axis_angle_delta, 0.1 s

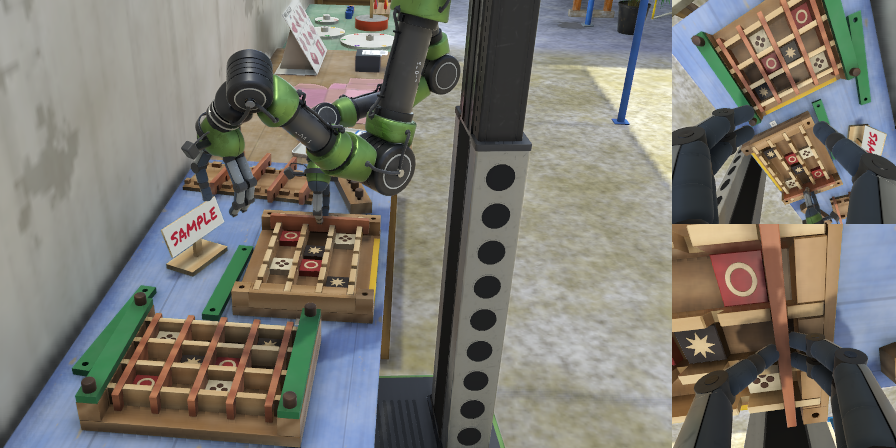R 264 -62 81, -2 -7 -100, -13 -99 7, 6, tips 0 -12 143, 12 11 146, -12 11 146. L 440 390 350, 3 2 -100, 76 -64 1, 59, tips 0 39 146, 12 -38 147, -12 -38 147. Base. Camera 287 1548 914, -3 -88 -47, -100 3 1

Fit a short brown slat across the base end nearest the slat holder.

right position: 0.0 -0.1 -0.7; rotation: 0.18 -0.98 0.10 0.1; gripper: 0.0; thumb: 0.0 2.6 -1.5; index: 0.0 -2.4 -1.3; middle: 0.0 -2.5 -1.3
left position: 0.0 0.0 0.0; gripper: 6.0; thumb: 0.0 0.0 0.0; index: 0.0 -0.1 0.0; middle: 0.0 -0.1 0.0
base: 0.0 0.0 0.0
